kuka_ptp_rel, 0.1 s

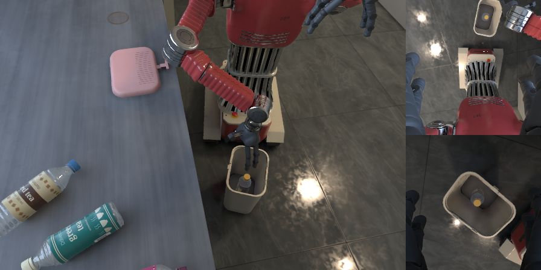R joints 115 20 -115 90 -97 71 43, 624 -97 530, 13 -13 -98, -86 -50 -5, 126, tips 19 -74 147, 18 75 147, -18 74 147, -18 -74 147. L joints 163 17 -105 69 -44 109 -37, 537 86 1045, 0 0 -100, 0 -100 0, 126, tips 18 74 147, 18 -74 147, -18 -74 147, -18 74 147. Torso joints 127. Camera 1195 -260 1479, -56 1 -83, -3 100 3

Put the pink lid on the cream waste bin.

R: PTP_REL {A1 2.03, A2 2.50, A3 0.60, A4 3.42, A5 0.44, A6 1.53, A7 4.51}
L: PTP_REL {A1 -0.01, A2 -0.06, A3 0.00, A4 -0.05, A5 0.00, A6 0.01, A7 0.00}
